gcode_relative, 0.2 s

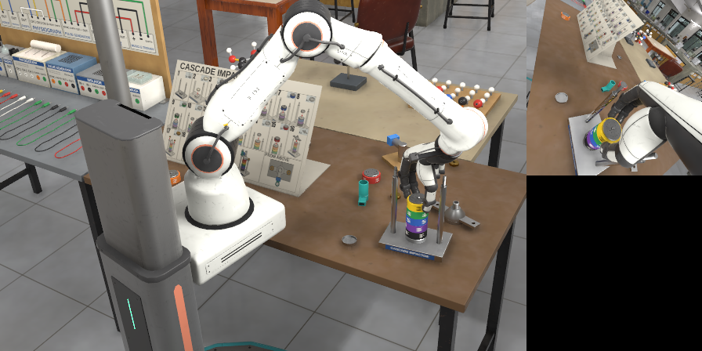R 466 -308 149, 0 0 -100, 47 88 0, 52, tips 21 29 176, 34 103 178, 9 102 178, -15 60 80, -31 60 72. Base. Camera -750 -1041 1083, 58 63 -52, 70 -71 -7

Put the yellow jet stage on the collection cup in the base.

G91 G1 X-0.1 Y1.3 Z24.6 A0.0 B0.0 C0.0 S56.2
M100 (thumb) 0.0 -2.1 0.0
M100 (index) -0.1 2.3 0.1
M100 (middle) 0.0 2.3 0.1
